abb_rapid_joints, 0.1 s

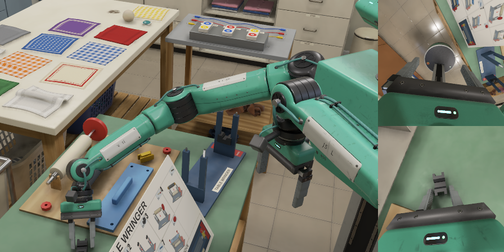R joints 62 37 -74 50 -69 59 -73, 766 -304 16, 22 57 -79, 94 -35 0, 42. L joints 109 29 -82 118 113 -96 92, 420 57 392, 0 0 -100, 0 -100 0, 110. Torso joints 633. Base. Camera 952 572 999, -42 -72 -55, -87 48 4
T_ROB_R: MoveAbsJ [62.2,37.3,-73.6,50.1,-69.2,58.6,-72.9], vmax, fine, tool0;
T_ROB_R: g_MoveTo 42.2;
T_ROB_L: MoveAbsJ [109.0,28.8,-82.3,118.3,112.7,-96.5,92.0], vmax, fine, tool0;
T_ROB_L: g_MoveTo 110.0;
Set_torso [633.1];
Set_base [0.0,0.0,0.0];

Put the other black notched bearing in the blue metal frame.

T_ROB_R: MoveAbsJ [62.2,37.2,-73.6,50.1,-69.1,58.7,-72.8], vmax, fine, tool0;
T_ROB_R: g_MoveTo 2.2;
